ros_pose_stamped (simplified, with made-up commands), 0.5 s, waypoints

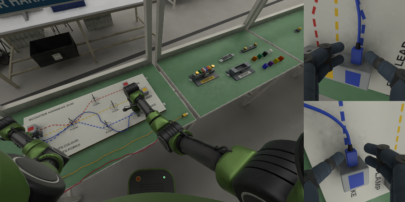R 560 97 76, 28 15 -95, 86 41 32, 32, tips 0 -25 145, 12 23 146, -12 24 146. L 369 693 75, 26 13 -96, -88 -38 -29, 32, tips 0 25 145, 12 -24 146, -12 -24 147. Base. Camera 105 1 901, 54 -3 -84, -5 -100 0
right_pose: {position: {x: 0.5596, y: 0.0971, z: 0.0757}, orientation: {x: 0.525, y: 0.835, z: 0.140, w: 0.081}}
right_gripper: {position: 0.0319}
right_thumb: {thumb_x: 0.0000, thumb_y: -0.0253, thumb_z: 0.1454}
right_index: {index_x: 0.0115, index_y: 0.0234, index_z: 0.1462}
right_middle: {middle_x: -0.0115, middle_y: 0.0240, middle_z: 0.1464}
left_pose: {position: {x: 0.3694, y: 0.6925, z: 0.0753}, orientation: {x: -0.828, y: 0.541, z: -0.074, w: 0.127}}
left_gripper: {position: 0.0323}
left_thumb: {thumb_x: 0.0000, thumb_y: 0.0252, thumb_z: 0.1453}
left_index: {index_x: 0.0115, index_y: -0.0243, index_z: 0.1463}
left_middle: {middle_x: -0.0115, middle_y: -0.0239, middle_z: 0.1466}
base: {forward: 0.0000, left: 0.0000, turn_left: 0.000}

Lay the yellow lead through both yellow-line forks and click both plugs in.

right_pose: {position: {x: 0.4741, y: -0.0627, z: 0.0995}, orientation: {x: 0.554, y: 0.785, z: 0.227, w: 0.160}}
right_gripper: {position: 0.0325}
right_thumb: {thumb_x: 0.0000, thumb_y: -0.0250, thumb_z: 0.1454}
right_index: {index_x: 0.0115, index_y: 0.0235, index_z: 0.1461}
right_middle: {middle_x: -0.0115, middle_y: 0.0237, middle_z: 0.1464}
left_pose: {position: {x: 0.3145, y: 0.6252, z: 0.0993}, orientation: {x: -0.792, y: 0.561, z: -0.142, w: 0.196}}
left_gripper: {position: 0.0314}
left_thumb: {thumb_x: 0.0000, thumb_y: 0.0255, thumb_z: 0.1454}
left_index: {index_x: 0.0115, index_y: -0.0238, index_z: 0.1463}
left_middle: {middle_x: -0.0115, middle_y: -0.0240, middle_z: 0.1466}
base: {forward: -0.0001, left: 0.0000, turn_left: 0.000}
